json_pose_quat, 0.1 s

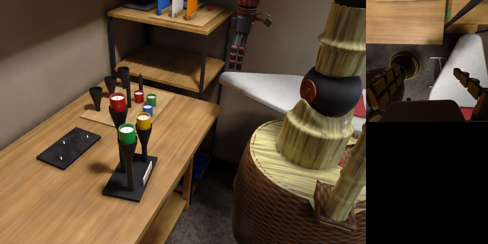R 303 -397 265, 0 0 -100, 0 -100 0, 132. Base. Camera 162 693 728, 25 -78 -57, -94 -34 5
{"arm": {"position": [0.303, -0.397, 0.265], "rotation": [0.001, -1.000, 0.000, 0.002], "gripper": 0.132}, "base": [0.000, 0.000, 0.000]}

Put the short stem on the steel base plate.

{"arm": {"rotation": [0.000, -1.000, 0.000, 0.001]}, "base": [0.016, -0.007, 0.000]}
